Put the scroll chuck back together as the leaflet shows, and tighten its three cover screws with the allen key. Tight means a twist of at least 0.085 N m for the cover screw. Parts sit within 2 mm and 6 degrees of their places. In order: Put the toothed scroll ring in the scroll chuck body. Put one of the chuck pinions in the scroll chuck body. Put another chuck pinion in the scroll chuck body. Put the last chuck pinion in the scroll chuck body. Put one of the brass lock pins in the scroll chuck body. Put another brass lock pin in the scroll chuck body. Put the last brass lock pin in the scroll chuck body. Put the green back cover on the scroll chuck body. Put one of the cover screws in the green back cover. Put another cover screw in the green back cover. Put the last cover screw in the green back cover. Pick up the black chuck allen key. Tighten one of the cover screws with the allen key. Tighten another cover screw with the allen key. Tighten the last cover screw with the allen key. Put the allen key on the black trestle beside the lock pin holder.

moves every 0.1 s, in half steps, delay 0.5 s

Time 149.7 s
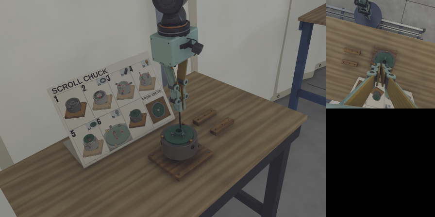C534 R505631451500600500445500417004e578456428

R500498500500416500500
R500500500500416500500
R500500500500416500500
R500500500500414500500
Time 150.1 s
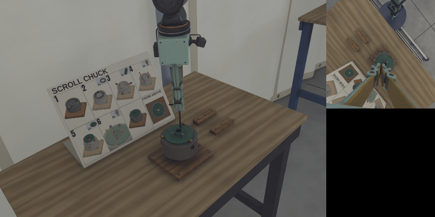C534 R505631451500600500504500400004e578456427

R500500500500414500500
R500500500500416500500
R500500500500416500500
R500500500500416500500
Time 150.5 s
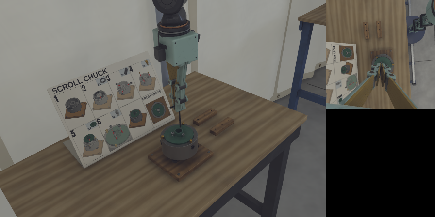C534 R505631451500600500560500420004e578456427

R500500500500414500500
R500500500500414500500
R500502500500428500500
R500504500500450500500
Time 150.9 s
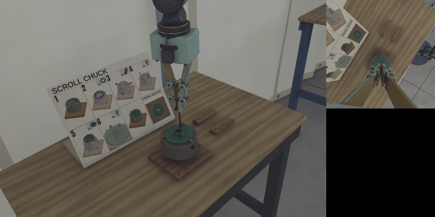C534 R505631451500600500595500470004e578456427

R500508500500472500500
R500510500
R500510500500516500500
R500506500500550500500
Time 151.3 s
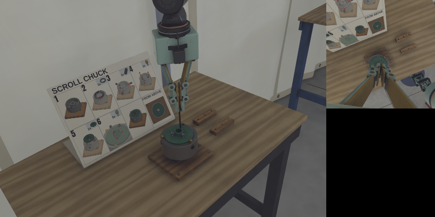C534 R505631451500600500595500530004e578456427

R500500500500574500500
R500500500500582500500
R500500500498582499500
R500500500499582502500
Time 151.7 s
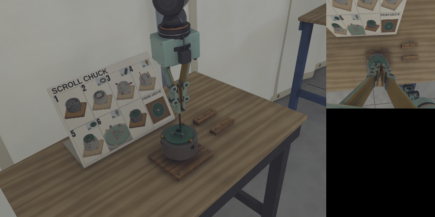C534 R505632451500600500589500546004e577457428

R500500500500582500500
R500500500500584500500
R500500500500584500500
R500500500499584502500
